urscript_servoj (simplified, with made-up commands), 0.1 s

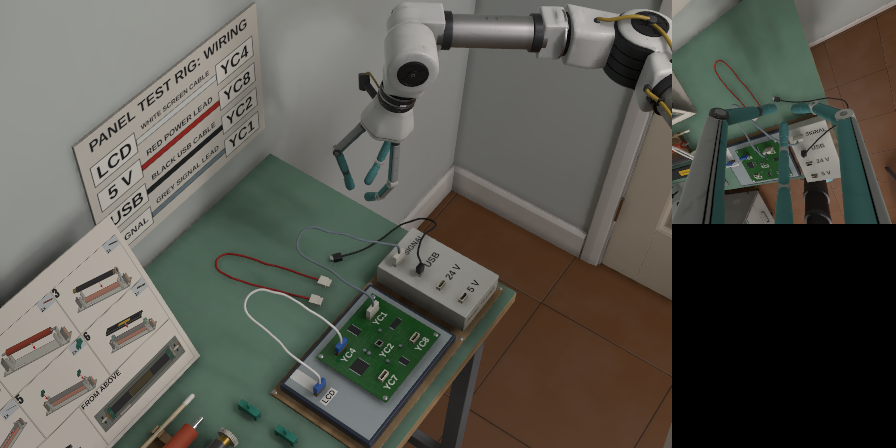R joints 92 52 -87 81 -90 80 2, 642 -254 164, 19 11 -98, -87 -44 -22, 26, tips 0 -19 199, 17 10 199, -16 9 199. Torso joints 387. Base. Camera 172 761 1437, 29 -56 -78, -89 -46 0
servoj([1.6018, 0.9023, -1.5213, 1.4110, -1.5738, 1.4050, 0.0347])
rq_move(218)
set_thumb([0.000, -0.019, 0.199])
set_index([0.017, 0.010, 0.199])
set_middle([-0.016, 0.009, 0.199])
set_torso([0.387])
set_base([0.000, 0.000, 0.0000])

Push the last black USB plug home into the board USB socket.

servoj([1.5166, 0.9802, -1.4765, 1.4173, -1.5040, 1.2749, -0.2454])
rq_move(217)
set_thumb([0.000, -0.020, 0.199])
set_middle([-0.016, 0.010, 0.199])
set_base([0.000, 0.000, -0.0001])
